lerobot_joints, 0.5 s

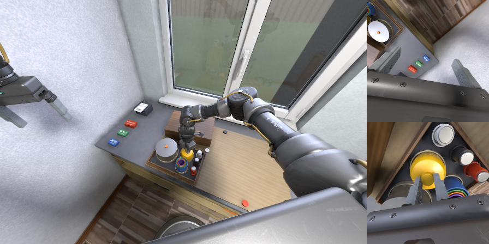R joints 81 13 -114 82 -63 -6 52, 521 -128 101, 1 0 -100, -95 -31 -1, 26. L joints 146 38 -130 109 -76 39 150, 466 331 522, 0 0 -100, 0 100 0, 110. Torso joints 841. Base. Camera 124 -17 779, 68 -15 -72, -22 -98 0
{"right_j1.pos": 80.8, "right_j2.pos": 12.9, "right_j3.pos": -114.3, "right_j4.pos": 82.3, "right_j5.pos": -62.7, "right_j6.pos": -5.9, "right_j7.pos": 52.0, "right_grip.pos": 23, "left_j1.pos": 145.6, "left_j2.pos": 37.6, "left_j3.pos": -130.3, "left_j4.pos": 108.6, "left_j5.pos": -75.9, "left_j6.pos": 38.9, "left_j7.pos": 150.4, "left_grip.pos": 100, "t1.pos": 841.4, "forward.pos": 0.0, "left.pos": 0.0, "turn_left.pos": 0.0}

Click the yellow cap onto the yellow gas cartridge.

{"right_j1.pos": 79.7, "right_j2.pos": 12.6, "right_j3.pos": -114.8, "right_j4.pos": 80.6, "right_j5.pos": -61.9, "right_j6.pos": -5.7, "right_j7.pos": 50.8, "right_grip.pos": 0, "left_j1.pos": 145.3, "left_j2.pos": 37.1, "left_j3.pos": -130.5, "left_j4.pos": 107.7, "left_j5.pos": -75.9, "left_j6.pos": 39.1, "left_j7.pos": 149.8, "left_grip.pos": 100, "t1.pos": 840.1, "forward.pos": 0.0, "left.pos": 0.0, "turn_left.pos": 0.0}
